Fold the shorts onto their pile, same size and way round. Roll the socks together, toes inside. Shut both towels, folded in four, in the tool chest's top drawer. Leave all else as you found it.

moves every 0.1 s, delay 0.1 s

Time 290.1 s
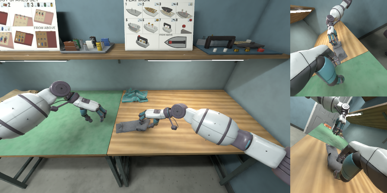C538 R497651367465593511412463528030t522535651i530584654m506587653e624605282 L418635362502600500401502484045t521474653i530409655m506410655e344591261 E500537

R496502501t500509499i500493499m500495500
R498501501t500506499i500495499m500496499
R498501501t500505499i500495499m500496499
R497501501t500506499i500495499m500496500
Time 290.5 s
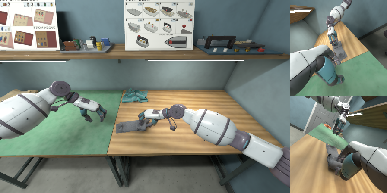C538 R495651367464593512412463528017t522543650i530579653m506582653e623606282 L418635362502600500401502484045t521474653i530409655m506410655e344591261 E500537

R497502501i500495499
R497502501m500497500
R497502501t501505499i500494499m500496499
R496502501t501506499
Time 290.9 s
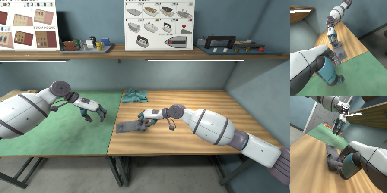C538 R494652368464593512412462528012t522545650i530577652m506579653e622606283 L418635362502600500401502484045t521474653i530409655m506410655e344591261 E500537

hold
Ri499494499m500497500
Rt500507498
Ri499493499m500496500
Rt500508498i500493498
hold
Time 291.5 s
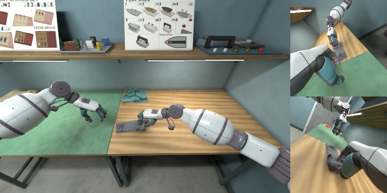C538 R494652368464593512412462528010t522546651i530575653m505576654e622606283 L418635362502600500401502484045t521474653i530409655m506410655e344591261 E500537

Rt501509498i500492498m501496499
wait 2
Rt501510497i500491498m500495499
hold
R498501500499499498500t501515495i500488496m500494498 L495500499500499500500
R498498501499497496500t501517494i500487495m500493497 L488498498500498500500
R497496501498496494500i499486495 L483497496500497500500
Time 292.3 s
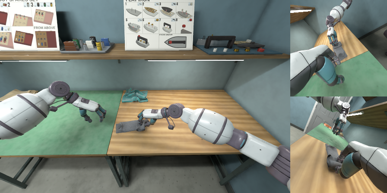C538 R493651368466593511411464528008t522546651i530574654m506575654e621606284 L417635361502600500401502483045t521474653i530409655m506410655e344590261 E500537

R497495500498495493500t501517494 L482498495500496500500
R498494501498495494500 L483498495500496500500e490489487
R499494501498495494500 L483497496500496500500
R497492500498495492500m501494498 L483497496500496500500
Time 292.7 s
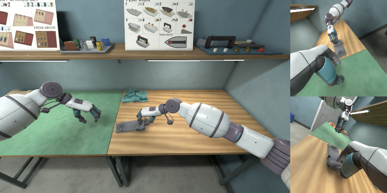C538 R493649368474596507406473522007t522546651i529574654m506573653e619602289 L409634359502600501403502478045t521474653i530409655m506410655e340587255 E500537

R493492499498494489500t501518494 L483498495500496500500
R491490500498493487500e483478527 L483497495500496500500
R491491500498493486500i500486495 L482498495500496500500
R492491501498493485500 L482498495500496500500
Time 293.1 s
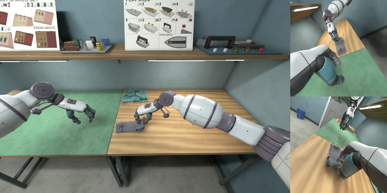C538 R491646368489599502401489513006t523547652i529574654m506573653e614596297 L402633357502600501404502472045t521474653i530409655m506410655e336583250 E500537

R491491500498493486500m500494498 L483497495500496500500
R490491499499494486500t501519493 L484497495500496500500
R488494498499494486500 L483497495500496500500
R486494498500494486500i500485495 L483497496500496500500
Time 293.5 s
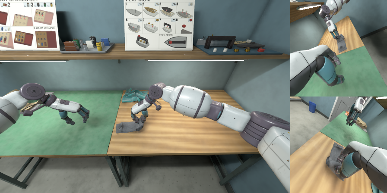C538 R488642367511599500401511504006t523546652i529573654m506572653e604587308 L394631355502600501406502466045t521474653i530409655m506410655e333579244 E500537

R486495498500494486500 L482498496500496500500
R486495498500494486500 L483498495500496500500
R486495497500494486500 L483497495500496500500
R486496497501494486500 L483497495500496500500
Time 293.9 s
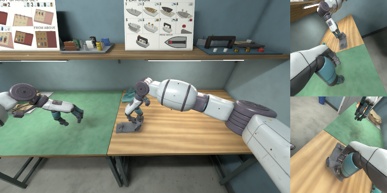C538 R483640366531595502405531495006t523546652i530573654m506571653e591581317 L387630353502600501408502460045t521474653i530409655m506410655e330575239 E500537

R485499498501495487500e467482516 L482497495500496500500
R484501497501496488500e467485514 L483497495500496500500
R484501497502496488500 L483498495500496500500
R484502497502496487500m500495498 L483497496500496500500
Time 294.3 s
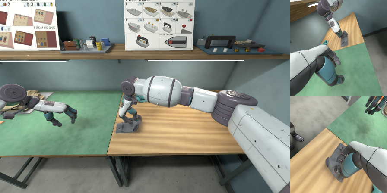C538 R477639365548587506413549489006t523546652i530572654m506571653e577574323 L379629351502600501411502455045t521474653i530409655m506410655e328570234 E500537

R484502497502496487500 L482497496500496500500e495484490
R484504497502497489500 L487499496500497500500
R484507496502498490500
R484508496502498491500t501520492 L500500500
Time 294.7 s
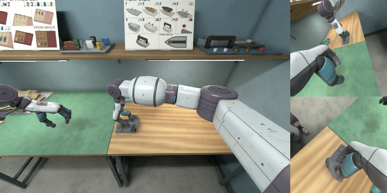C538 R471640365563577511424564487006t523546652i530572654m506571653e562570327 L373628349502600501413502450045t521474653i530409655m506410655e326564230 E500537

R484509497502498491500
R484511498502499491500
R485514497502500491500
R490512497501500493500
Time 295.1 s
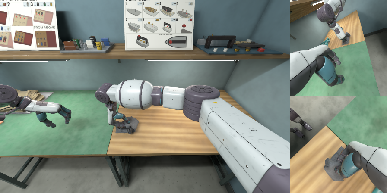C538 R465644363572567514434574487006t523546652i530572654m506571653e548570327 L373628349501600501413502450045t521474653i530409655m506410655e326564230 E500537

R495506499
hold
hold
hold
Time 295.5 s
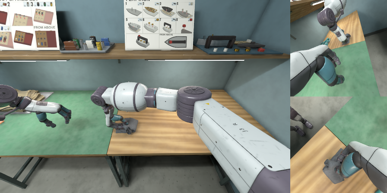C538 R463647363575564515437577488005t523546652i530572654m506571653e541571327 L373628349502600501413502450045t521474653i530409655m506410655e326564230 E500537

hold
hold
hold
hold
R497500499
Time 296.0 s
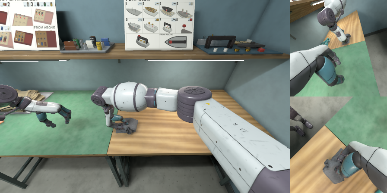C538 R463647363575564515437577488005t523546652i530572654m506571653e541571327 L373628349502600501413502450045t521474653i530409655m506410655e326564230 E500537

R494501498
R492502498
R492502499
R495501499
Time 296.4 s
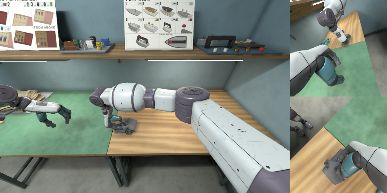C538 R460647362575564515437577488005t523546652i530572654m506571653e539572327 L373628349501600501413502450045t521474653i530409655m506410655e326564230 E500537

hold
R500500500
hold
Rm501495498
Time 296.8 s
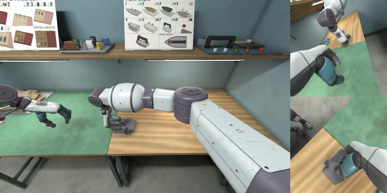C538 R459647362575564515437577488005t523546652i530572654m506571653e538572327 L373628349502600501413502450045t521474653i530409655m506410655e326564230 E500537

R500500500t500516494i500489496m500497499
Rt499505498i500497499m500502500
Rt498494500i500505500m500507501
Rt498491501i500507501m500508502
Rt498491501i500507500m500508501
R500500500t499493501i500504501m500506501
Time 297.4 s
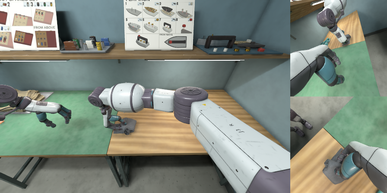C538 R459647362575564515437577488018t522539653i530578654m506576654e538572327 L373628349502600501413502450045t521474653i530409655m506410655e326564230 E500537

Rt500498500i500501500m500506501e499496500
Rt500501500
Ri500499500
R500501500m500504501
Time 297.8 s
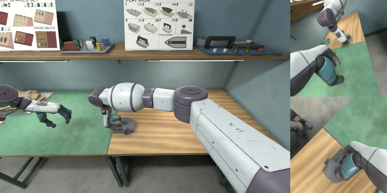C538 R459647362575564515437577488024t521536653i530580655m506579654e538571327 L373628349502600501413502450045t521474653i530409655m506410655e326564230 E500537

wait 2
Rm500504502
R500500500i500501500m500505502
R496499499t500499500
R491499498500500501500
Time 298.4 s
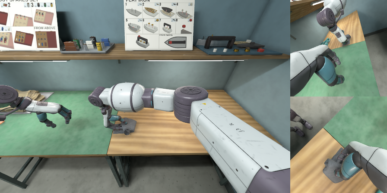C538 R459647362575564515437577488023t521536653i530580655m506580655e538571327 L373628349502600501413502450045t521474653i530409655m506410655e326564230 E500537

R488498498500500502500
R488498498499500503500m500503500
R488496498499500505500t500497500i500503500m500505500
R489493498499500507500
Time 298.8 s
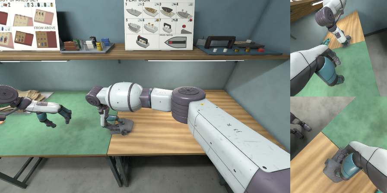C538 R454646361573567514434574487026t521535653i530580655m506583655e536572326 L373628349502600501413502450045t521474653i530409655m506410655e326564230 E500537

R490491498498500508500m500503500
R491491498498500509500m500498499
R494489499498500511500t501497500i500503500m500500499
R499485500498500512500t501493500i500506500m500503499
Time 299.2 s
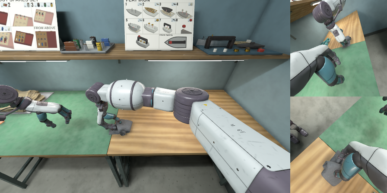C538 R450643360564576512425565486031t521533653i530583655m506586655e538572327 L373628349502600501413502450045t521474653i530409655m506410655e326564230 E500537

R501483501498501513500t500493500i500507500m500505500
R502483501497501514500t500495500m500504500e528502501
R502484500497501514500
R502484501497501513500t500501500i500499500m500499500
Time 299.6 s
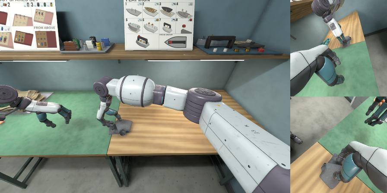C538 R449635360547588509414548484044t521526653i530590655m506590655e549573327 L373628349502600501413502450045t521474653i530409655m506410655e326564230 E500537

R507486502497501514500t500497500i500502500m500502500
R514489503497501515500t500494500i500506500m500506500
R520491504497502515500t500492500i500508500m500508500
R521491504497502515500m500506500
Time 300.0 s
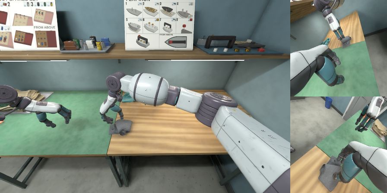C538 R452630361527596505405528484051t521522653i530594655m506594655e563577325 L373628349502600501413502450045t521474653i530409655m506410655e326564230 E500537

R520491504497502515500
R519491504498501515500e536514486
R514494503498501510500
R507498501499501504500
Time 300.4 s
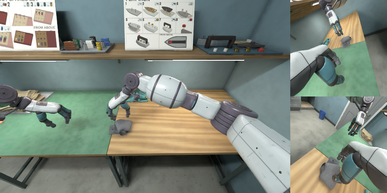C538 R460626363504600501401504486059t521518653i530598655m506598655e581585319 L373628349502600501413502450045t521474653i530409655m506410655e326564230 E500537

hold
hold
hold
hold
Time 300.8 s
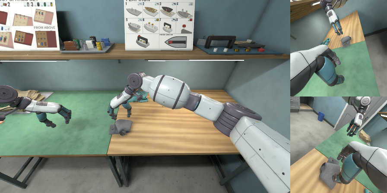C538 R460626362504600501401504486059t521518653i530598655m506598655e582585318 L373628349502600501413502450045t521474653i530409655m506410655e326564230 E500537

R506508501499499506500t500499500i500501500m500501500
R512517502498499513500t500495500i500505500m500505500
R516522503497499516500t500492500i500508500m500508500
R516520503498498516500t500492500i500508500m500508500
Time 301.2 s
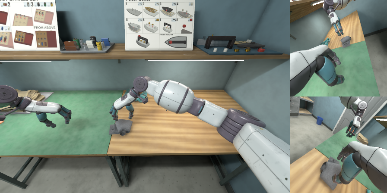C538 R463631363488599498402488485068t521514653i530602655m506602655e589594312 L373628349502600501413502450045t521474653i530409655m506410655e326564230 E500537

R515520502498498515500
R513520501498499514500
R507519501498499509500
R502519501
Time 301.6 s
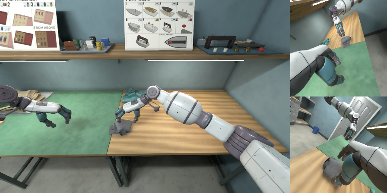C538 R468638363470595495406470484077t521510653i530607655m506607655e593604305 L373628349502600501413502450045t521474653i530409655m506410655e326564230 E500537

R498517500e498504498
R499518500
R499517500
R499516499
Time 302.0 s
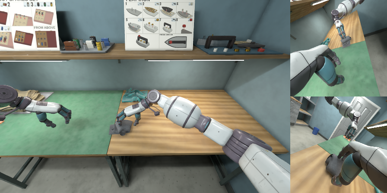C538 R468646364469595494406469483077t521509653i530607655m506607655e593608302 L373628349502600501413502450045t521474653i530409655m506410655e326564230 E500537

R500510500
hold
Rt500498500
hold
Rt500501500i500501500
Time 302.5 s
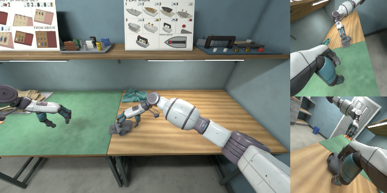C538 R467649364470595495406469483077t521510653i530607655m506607655e592609302 L373628349502600501413502450045t521474653i530409655m506410655e326564230 E500537

R499502499t500505500i500497500m500496500
R498503499i500496500m500495500
R497503499m500495500
R497503500t500503500i500496500m500496500
R496503500t500504500i500493500m500495500
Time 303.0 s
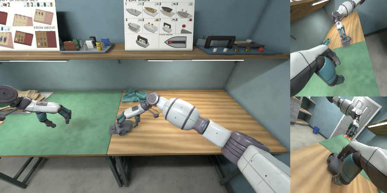C538 R467649364470595495406470483070t521513653i530604655m506603655e591610302 L373628349501600501413502450045t521474653i530409655m506410655e326564230 E500537

R496503499t500504500i500491500m500495500
R497504499t500504500i500495500m500495500
R497504499t500504500i500495500m500495500
R497504499t500507500i500494500m500495500
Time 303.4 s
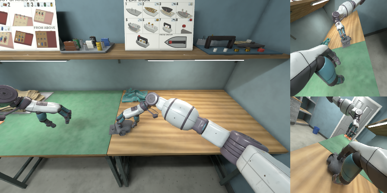C538 R466649363470595495406470483061t521516653i530597655m506598655e591610302 L373628349502600501413502450045t521474653i530409655m506410655e326564230 E500537

R496504499t500510500m500495500
R497504500t501510500i500494500m500495500
R497504500t500503500i500495500m500495500
R497503500t500504500i500494500m500492500
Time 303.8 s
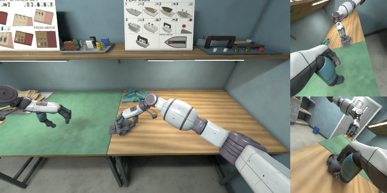C538 R465650363470595495406470483047t521525653i530592655m506592655e590610302 L373628349502600501413502450045t521474653i530409655m506410655e326564230 E500537

R497503499t500506501i500493500m500495500
R497504499t500509500i500493499m500494499
R497504500t500504500i500494499m500494499
R497504500t500504500i500493500m500491500
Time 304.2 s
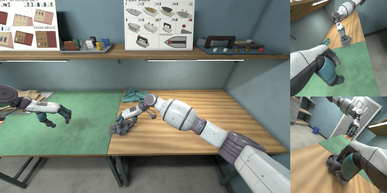C538 R463650363470595494406469483035t521531654i530586655m506586655e589611302 L373628349502600501413502450045t521474653i530409655m506410655e326564230 E500537

R497503500t500504500m500490500
R497504499i500494500m500495500
R498505500t500505499i500493499m500500499
R498505500t500505499i500492499
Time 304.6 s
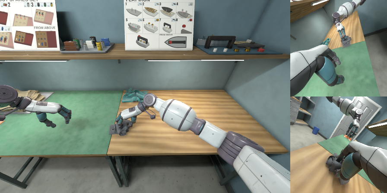C538 R462650363469595495407469483025t521535654i530580655m506579655e588611302 L373628349502600501413502450045t521474653i530409655m506410655e326564230 E500537

R498505500t500505500i500495500
R497505499i500498499
R497506499t500505500m500501501
Rt500507500
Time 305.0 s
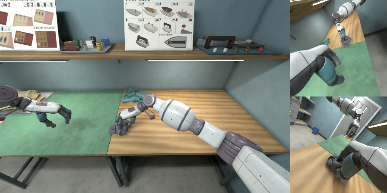C538 R461651362469595495407468483021t521537654i530577655m506580654e587611303 L373628349501600501413502450045t521474653i530409655m506410655e326564230 E500537

Rt501502500
Rt501508498i500494499m500499500
Rt502515495i499489497m500496499
Rt502519494i499486496m500494498
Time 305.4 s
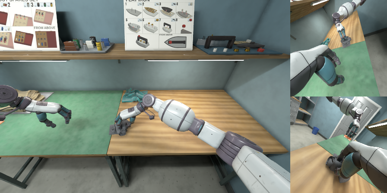C538 R461651362469595495407468483018t521540654i530577655m506580654e587611303 L373628349501600501413502450045t521474653i530409655m506410655e326564230 E500537

Rt502516495
Rm500496499
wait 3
R499502500501500495500t502516495i500486496m500495499 L493499499500497500500
R498497500502499491500t502519493i500484495m500494498e498483513 L485498497500495500500
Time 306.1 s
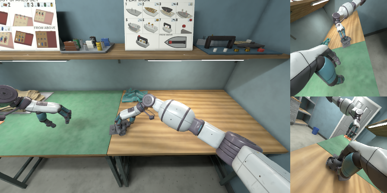C538 R460651362469595495407468483012t521544652i530576654m506578653e587612303 L373628349502600501413502450045t521474653i530409655m506410655e326564230 E500537

R497494500502499490500t503520493 L482497496500494500500
R497493500501499489500i499484495m501494498 L482498496499494500500
R494491499502499486500t503519493 L482497496500494500500
R491488498503499483500 L483497496500494500500
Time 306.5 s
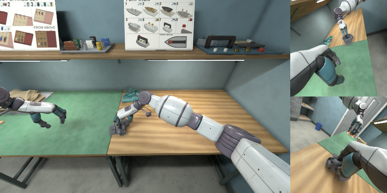C538 R460648362482598497403482482009t521546652i530574654m506577653e585604308 L366626347501600501418501443045t521474653i530409655m506410655e325559226 E500537

R489487497504498482500t503520493i500485494 L483498495500494500500
R489488498504498482500i500485494m500495498 L483498495500495500500
R488491498503499484500e474471519 L485498496500496500500
R488493498503499486500 L488498497500496500500
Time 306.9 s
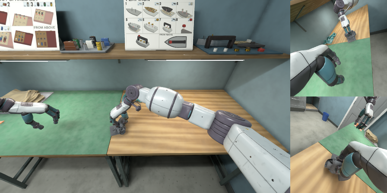C538 R456643361510599502403511479008t521546652i530573654m506576653e573589319 L358625345501600501423502436045t521474653i530409655m506410655e324551221 E500537

R488495498503499487500 L489498498500496500500
R488496497503499487500 L489498497500496500500
R488496497503499487500 L488499497500496500500
R487496497503499487500 L487498497500496500500
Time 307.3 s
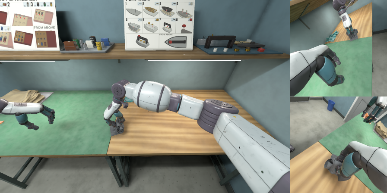C538 R453641360528596506406528479008t521546652i530572654m506575653e564583323 L354624344501600501427502432045t521474653i530409655m506410655e323548219 E500537

R484499495503500486500 L486498496500495500500
R482501495504500484500 L484498496500495500500
R480502495504500483500i499486495 L483497496500494500500
R480503496504500484500m500495499 L484498496500495500500
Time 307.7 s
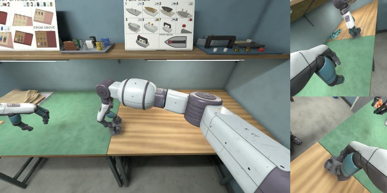C538 R447640359548587511415549480008t521546652i530572654m506575653e548576326 L347623342501600501432501427045t521474653i530409655m506410655e323543217 E500537

R482505495503500486500 L490498498501497500500
R485506496503499488500
R486507497503499490500i500485495e465492495 L501500500
R487508497503500491500t503521492
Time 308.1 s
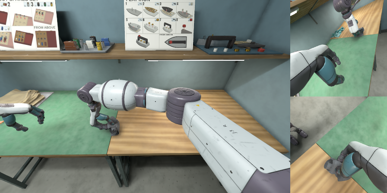C538 R440642358565574515428567483007t520546652i529572654m506574653e529572325 L343623342501600502436502424045t521474653i530409655m506410655e323539215 E500537

R487509497503500491500m500495498
R488512496502500491500e470508490
R492507498e481509493
hold
